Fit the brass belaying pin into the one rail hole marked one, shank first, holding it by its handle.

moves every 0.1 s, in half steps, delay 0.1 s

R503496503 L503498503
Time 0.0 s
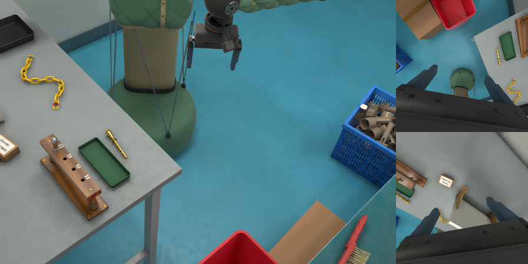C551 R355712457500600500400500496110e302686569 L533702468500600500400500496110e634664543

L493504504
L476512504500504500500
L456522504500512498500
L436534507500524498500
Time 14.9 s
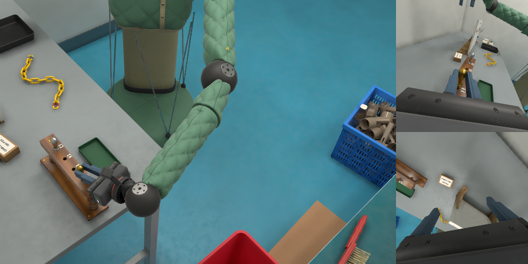C551 R355712457500600500400500496110e302687569 L448751409418526552553499585018e546736498

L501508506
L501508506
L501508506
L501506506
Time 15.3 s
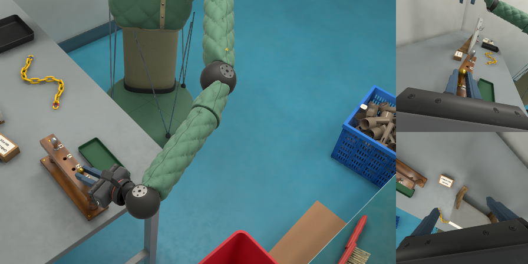C551 R355712457500600500400500496110e302687569 L449753409418526552553499585018e545737498

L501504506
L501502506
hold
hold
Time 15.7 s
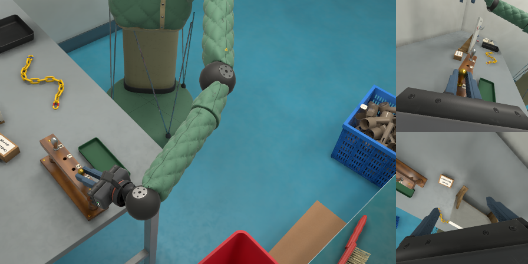C551 R355712457500600500400500496110e302687569 L449754409418526552553499585018e545738498

L501502506500500500514
L503500505
hold
hold
L505494503
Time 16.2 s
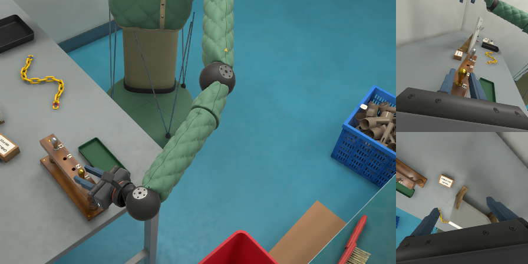C551 R355712457500600500400500496110e302687569 L449755409418525552553499585032e545739498

hold
L511492502
L516490498
L527482491
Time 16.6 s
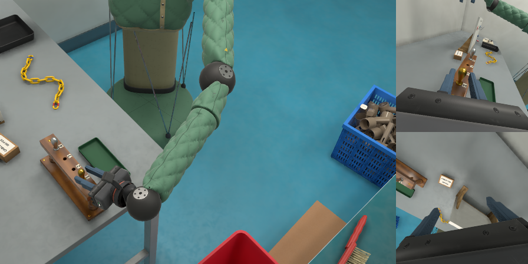C551 R355712457500600500400500496110e302687569 L450754409418526552553499585032e545738498

L534472486
L539454484
L542440486
L541438490
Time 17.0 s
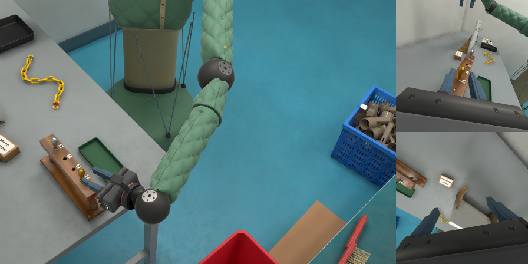C551 R355712457500600500400500496110e302687569 L456749405418526552553499585032e543733497

L527452500500502500500
L512480507
hold
L504498516
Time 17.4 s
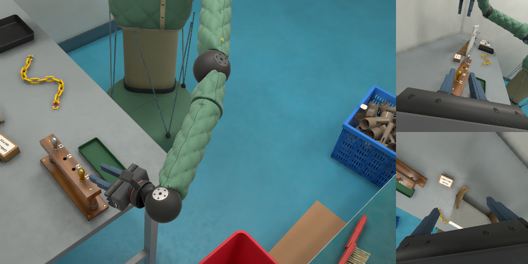C551 R355712457500600500400500496110e302687569 L461739401419526553554499584032e538725496

hold
hold
hold
hold
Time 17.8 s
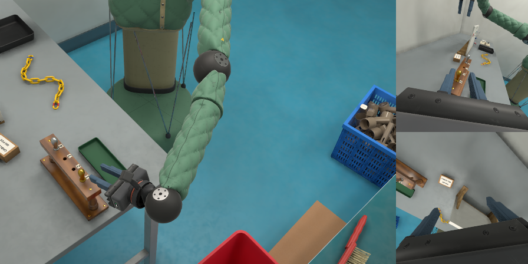C551 R355712457500600500400500496110e302687569 L462740401419526553554499584032e539725496

hold
hold
hold
hold
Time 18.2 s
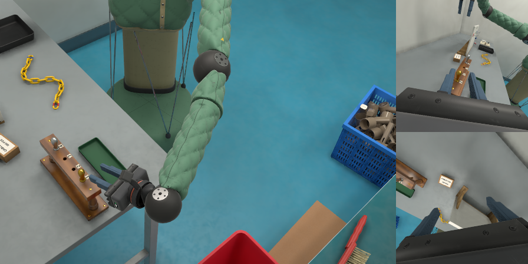C551 R355712457500600500400500496110e302687569 L461740401419526553554499584032e539725496

hold
hold
hold
hold
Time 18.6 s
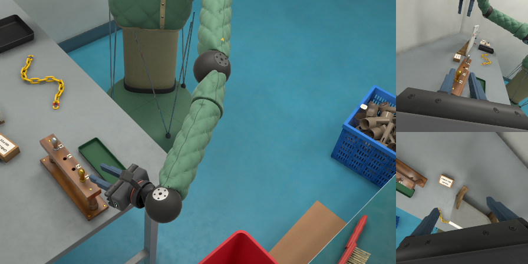C551 R355712457500600500400500496110e302687569 L462740401419526553554499584032e539725496

hold
hold
hold
hold
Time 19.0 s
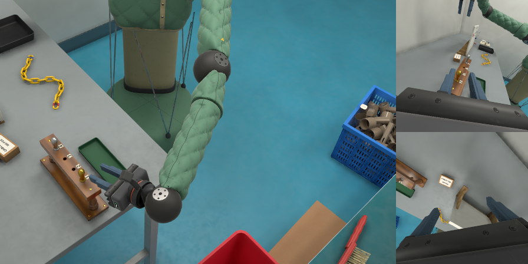C551 R355712457500600500400500496110e302687569 L462740401419526553554499584032e539725496

done
